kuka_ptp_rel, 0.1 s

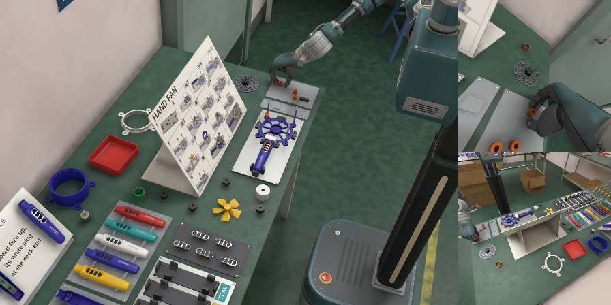R joints 66 68 -107 111 19 -49 91, 476 -279 770, 0 0 -100, 98 -19 0, 22, tips 15 28 125, 23 65 126, 7 66 126, -10 40 66, -22 39 59. Torso joints 707. Base. Camera 194 1232 1963, 20 -67 -72, -94 -34 5

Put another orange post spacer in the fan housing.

GRIP(10.7)
SET_thumb({thumb_x -0.1, thumb_y 3.0, thumb_z 0.0})
SET_index({index_x 0.0, index_y -3.5, index_z 0.0})
SET_middle({middle_x 0.0, middle_y -3.0, middle_z 0.0})
